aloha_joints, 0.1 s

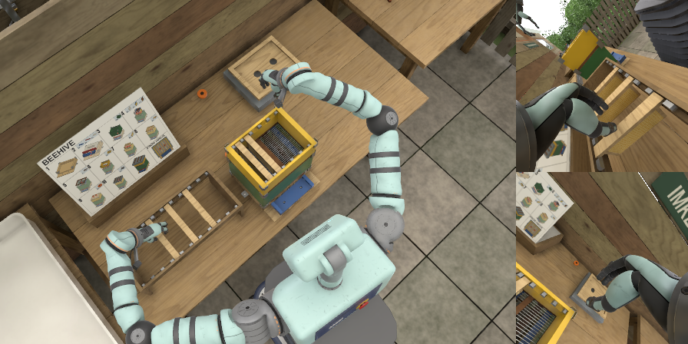R joints 104 61 -58 80 111 -101 66, 617 -202 463, 1 1 -100, 99 13 1, 34, tips 12 16 105, 18 62 105, 3 63 105. L joints 55 81 -50 86 -74 81 81, 495 337 197, 1 -9 -100, -12 99 -9, 26, tips 13 -20 105, 18 -58 106, 3 -59 105. Torso joints 215. Base. Camera 33 233 1740, 28 -18 -94, -57 -82 -1
[0.967, 1.405, -0.877, 1.493, -1.285, 1.412, 1.408, 0.32, 0.013, -0.020, 0.105, 0.018, -0.058, 0.106, 0.003, -0.059, 0.105, 1.811, 1.070, -1.007, 1.398, 1.931, -1.759, 1.156, 0.42, 0.012, 0.016, 0.105, 0.018, 0.062, 0.105, 0.003, 0.063, 0.105, 0.215, 0.000, 0.000, 0.000]

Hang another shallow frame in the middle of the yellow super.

[0.956, 1.394, -0.881, 1.481, -1.285, 1.404, 1.396, 0.35, 0.013, -0.019, 0.105, 0.018, -0.060, 0.106, 0.003, -0.061, 0.105, 1.811, 1.069, -1.007, 1.397, 1.931, -1.759, 1.156, 0.42, 0.012, 0.016, 0.105, 0.018, 0.062, 0.105, 0.003, 0.063, 0.105, 0.215, 0.000, 0.000, 0.000]
